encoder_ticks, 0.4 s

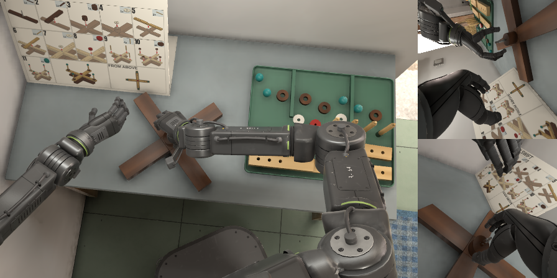R joints 38 32 -76 96 17 -51 63, 484 -47 80, -2 14 -99, 97 26 1, 55, tips 13 5 105, 18 72 106, 3 73 106, -11 73 102, -23 75 91. L joints 63 41 -100 89 63 2 -67, 578 64 175, 83 -21 -51, 26 97 2, 49, tips 13 -8 104, 18 -70 106, 3 -70 105, -10 -71 102, -23 -73 91. Torso joints 855. Base. Camera 186 -37 1130, 23 -10 -97, -40 -92 0
2485,2413,1186,3142,2237,1466,2762,55,13,5,105,18,72,106,3,73,106,-11,73,102,-23,75,91,2766,2511,916,3064,2765,2067,1290,49,13,-8,104,18,-70,106,3,-70,105,-10,-71,102,-23,-73,91,855,0,0,2048

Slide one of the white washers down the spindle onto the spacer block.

2489,2417,1187,3153,2244,1458,2759,55,13,5,105,17,73,106,3,74,106,-11,74,102,-23,74,91,2766,2511,916,3064,2765,2067,1290,49,13,-8,104,18,-71,106,3,-70,105,-10,-71,102,-23,-73,91,855,0,0,2048
